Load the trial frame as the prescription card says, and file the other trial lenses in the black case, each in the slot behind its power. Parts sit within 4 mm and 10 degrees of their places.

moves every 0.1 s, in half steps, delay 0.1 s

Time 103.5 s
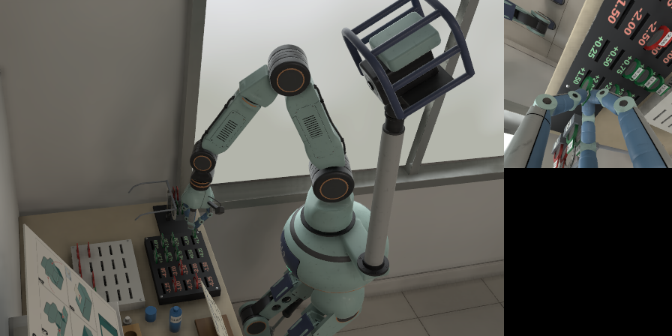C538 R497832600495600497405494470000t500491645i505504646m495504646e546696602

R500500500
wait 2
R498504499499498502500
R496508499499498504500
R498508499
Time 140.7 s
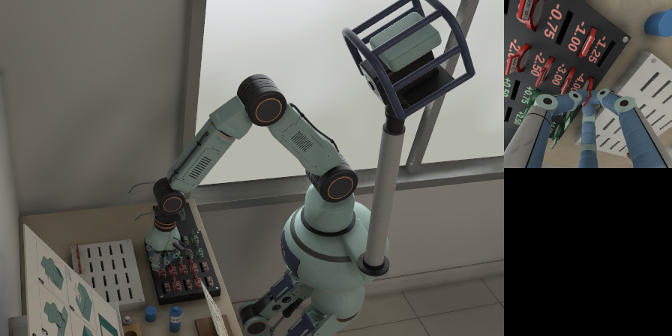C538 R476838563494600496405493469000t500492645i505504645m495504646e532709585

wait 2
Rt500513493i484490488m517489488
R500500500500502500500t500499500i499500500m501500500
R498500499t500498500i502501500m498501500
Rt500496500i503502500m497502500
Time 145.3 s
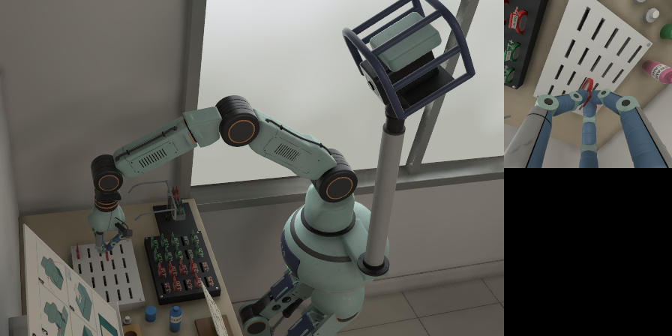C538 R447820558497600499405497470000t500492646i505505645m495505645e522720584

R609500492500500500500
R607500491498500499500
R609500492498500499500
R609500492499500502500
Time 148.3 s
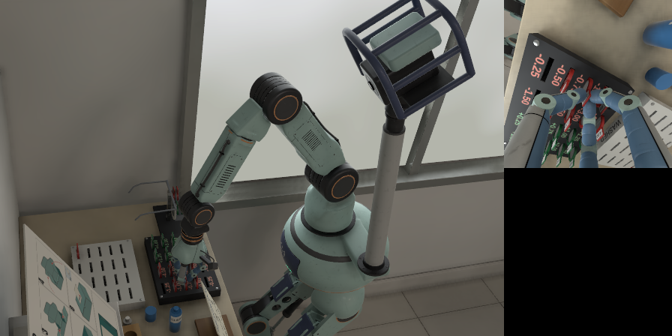C538 R495838554495600497405494470007t500487646i509507645m492507645e540704581

R491462501t500492500i508503501m492503501
R466458508t500498501
R436464516501500498500m497500501
R411478523i501500500
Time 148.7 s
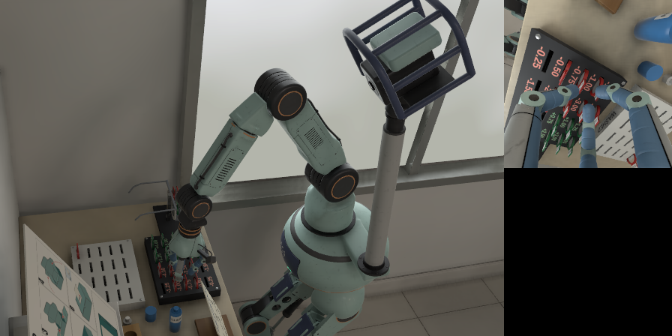C538 R490831555495600497405494470025t500478647i517510646m483511646e541703584

R400494526503500499500
R395500528503500499500
R396502526503500499500
R396502526
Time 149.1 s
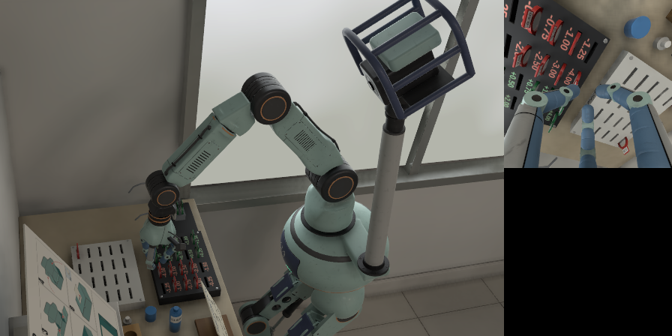C538 R465829561497600498405497469026t500479647i518510646m482510647e530711585

R396502526500500500500
R396500526501500498500
R396500526
R395502528502500501500
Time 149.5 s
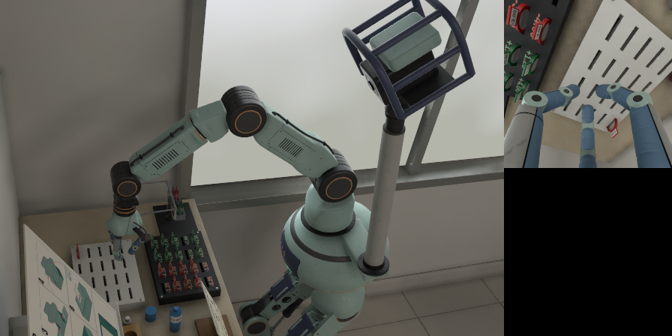C538 R442829567499600499405499469026t500479647i518510646m482510647e517726587

R397502527502500501500
R403504522
R411508523500500500500
R438514517
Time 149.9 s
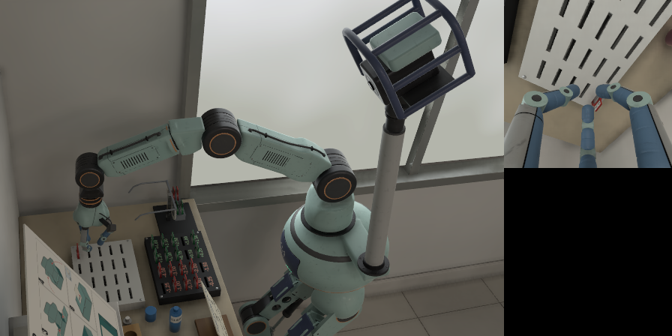C538 R424829572500600500405500470026t500479647i518510646m482510647e504749590

R462518509
R480510502
hold
hold
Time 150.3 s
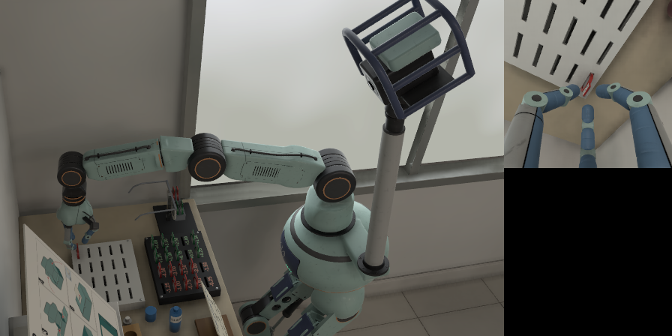C538 R416832574500600500405500470026t500479647i518510646m482510647e501762590

hold
R501514498t500506500i496498501m505498500
R501526498
R500526500t500506500i496498500m505497500
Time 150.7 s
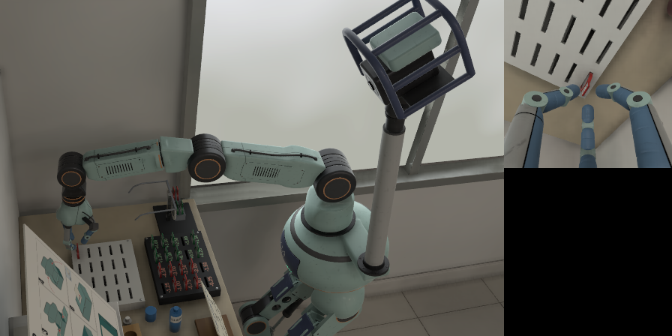C538 R416834574500600500405500470022t500481647i517510647m483510647e501762590

R500520500t500506500i494497500m505497500
R500512500t500506500i494497500m505497500
Rt500506500i495497500m505497500
Rt500506499i494497499m505497499
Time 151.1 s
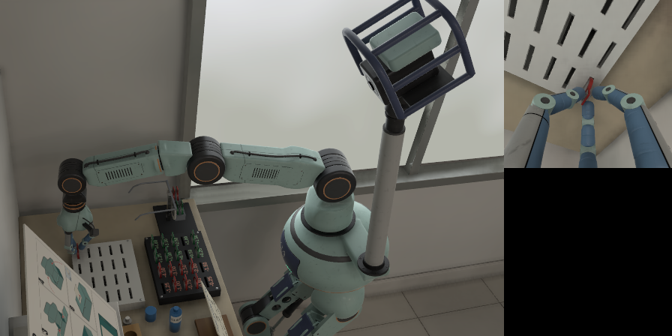C538 R416838574500600500405500470007t500489647i511506647m489506647e501763590

Rt500502499i498498499m501499499
Rt500512493i486491491m513492491
R500496500t500521486i475484480m525485480
R500482500t500528480i468480470m532481471
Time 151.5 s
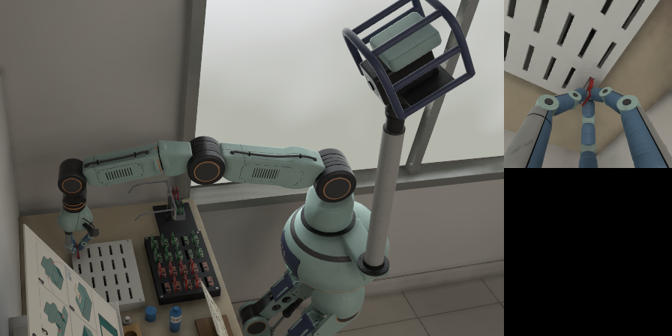C538 R416838574500600500405500470001t500491647i507505646m493505645e501763590

R500464500i470481472m529481473
R503442499t500526482i471481472
R512430495
R534440485
